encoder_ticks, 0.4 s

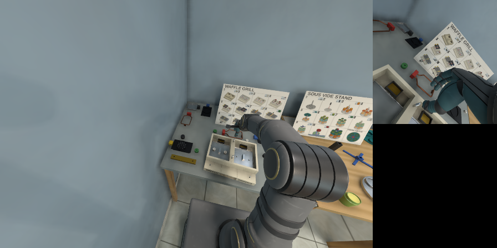R joints -7 14 -8 111 -6 19 11, 538 -4 152, 1 0 -100, 99 -11 1, 35, tips 13 15 104, 20 63 105, 5 63 105. Torso joints 580. Base. Camera 19 176 694, 69 15 -71, 21 -98 0
1968,2207,1952,3306,1983,2259,2172,35,13,15,104,20,63,105,5,63,105,580,0,0,2048

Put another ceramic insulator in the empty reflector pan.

2297,2381,2168,3100,2207,2317,1723,35,13,15,104,20,63,105,5,62,105,580,0,0,2048
